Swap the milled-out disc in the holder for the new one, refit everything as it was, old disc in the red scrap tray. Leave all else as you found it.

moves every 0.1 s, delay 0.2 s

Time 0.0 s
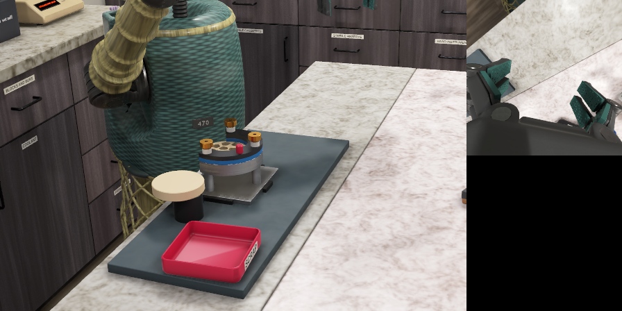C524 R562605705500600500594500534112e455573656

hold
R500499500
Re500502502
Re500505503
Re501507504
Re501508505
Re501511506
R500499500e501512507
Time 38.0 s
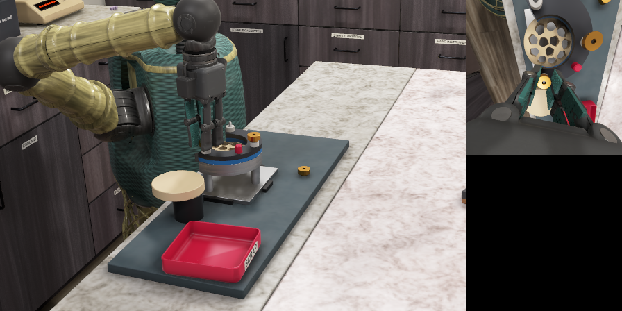C524 R479635583500600500577500437022e376611637

R499500500500448500500
R500500499500447500500
R500500499500448500500
R500500499500448500500
R500500500500448500500
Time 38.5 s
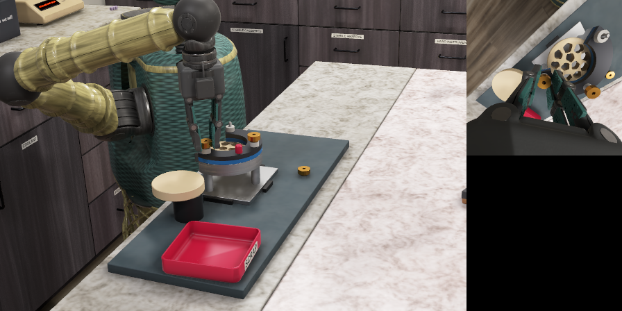C524 R479635583500600500592500540022e377619632

R500500500500455500500
R501500500500476500500
R501500500500493500500
hold
hold
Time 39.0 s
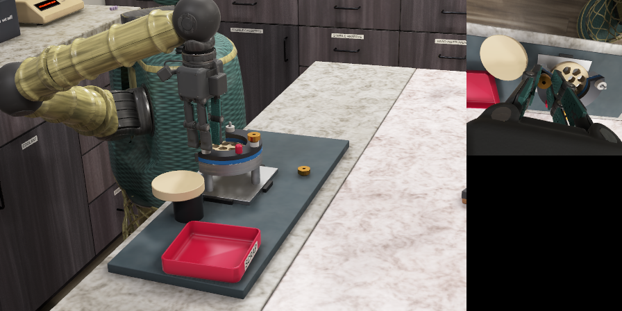C524 R478635583500600500553500585022e377623630

R501500500500500500511
hold
hold
hold
R500499500500508500500
R500499500500529500500
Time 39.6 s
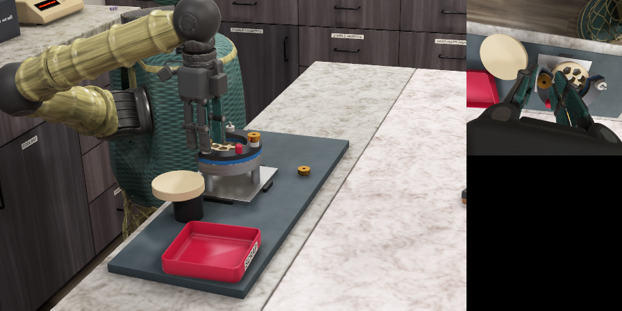C524 R479635583500600500552500585033e377623630

R501500501500546500500
R501500501500552501500
R500500501500552501500
R500499500499553500500e499490506
R500499500499553500500
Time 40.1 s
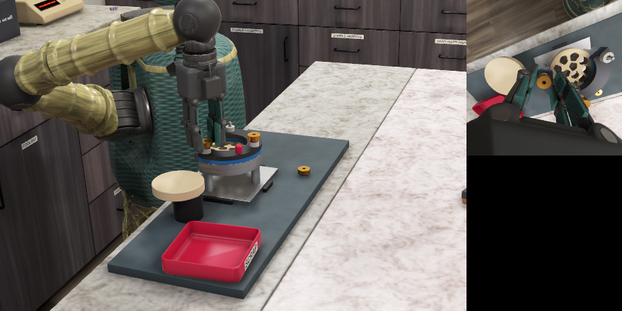C524 R479635583500600500591500542033e377619632

R500499500500552500500
R500500501500552500500
R500499501500553500500
R500499500500553500500
R501499500500552500500
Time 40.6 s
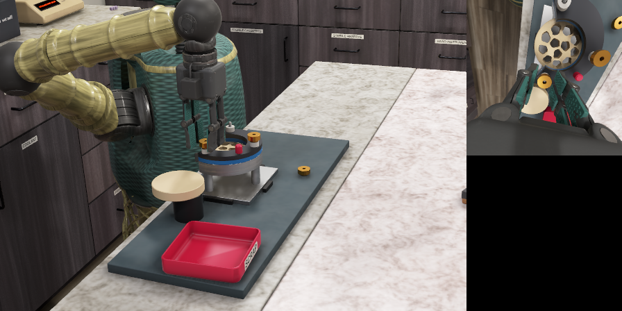C524 R479635583500600500585500447033e376612636

R501500500499552500500
R500499501499553500500
R500499501500553500500
R500499500500553500500
R501500500500553500500
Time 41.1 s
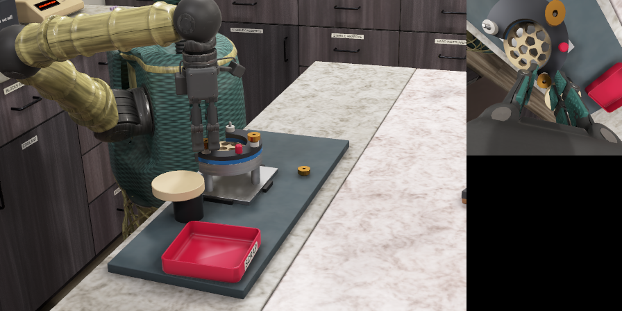C524 R479635583500600500490500400033e377603643

R500500501500553500500
R500499501499552500500
R500499500499553500500
R501499500500553500500
R501499501500553500500
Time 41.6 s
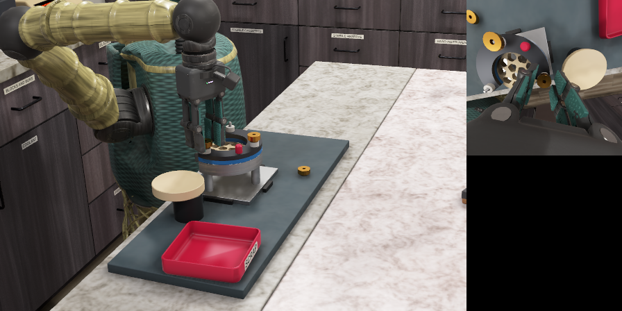C524 R479635583500600500416500446033e379596648

R500500501500552501500
R500499501500553501500
R501499500500553500500
R500500500499552500500
R500500500499552500500
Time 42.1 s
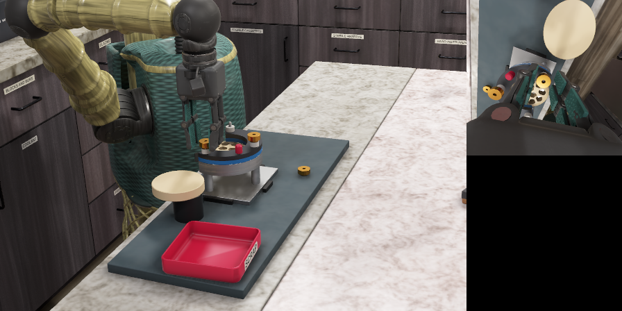C524 R479635583500600500409500542033e384586657

R501499501500553500500
R500499501500553500500
R500499500500552500500
R500499500500552501500
R501500500500553501500
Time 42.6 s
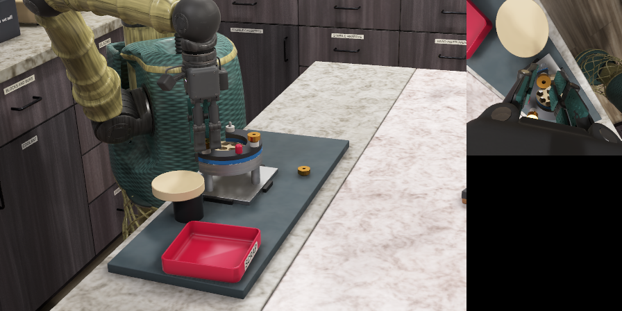C524 R479635583500600500486500599033e392577667

R501499501500545500500
R500499501499524500500
hold
hold
hold
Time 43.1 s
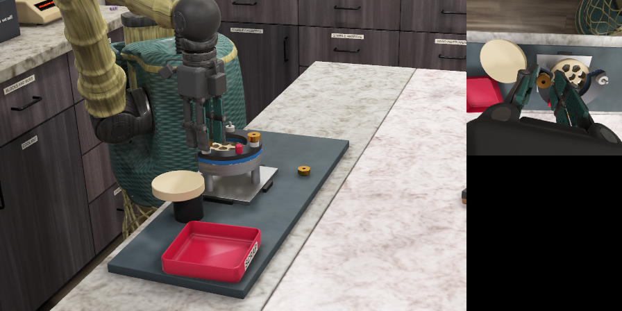C524 R479635583500600500562500578033e402570676

R501499501500500500500
R500500500500500500467
R500500500
hold
hold
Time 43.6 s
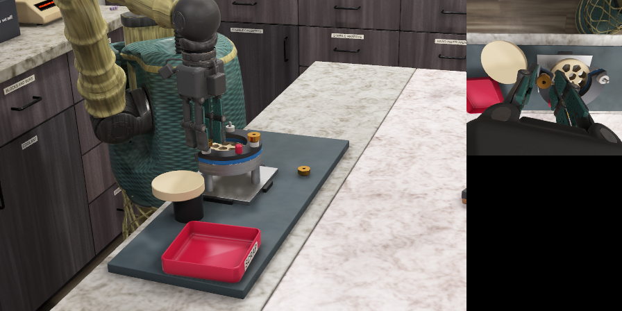C524 R479635583500600500562500578024e402570676

R500500500500499500500
R500500500500482500500
R500500500500461500500
R500500500501450500500
R500500500501447500500
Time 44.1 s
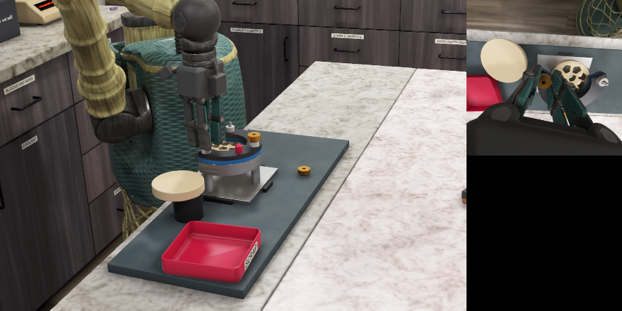C524 R479635583500600500546500589022e398572672

R501500500501447500500
R501500501501447499500
R501500501501447499500
R500500501501447499500
R500500501501447500500
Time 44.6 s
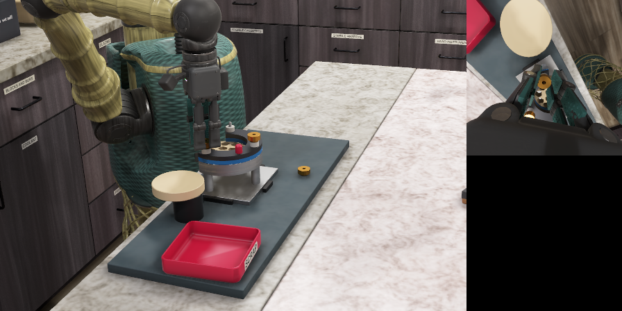C524 R479635583499600499459500591022e389579663

R500500501501448500500
R500500502501448500500
R500500502501447500500
R500500502501447500500
R500500502501447500500
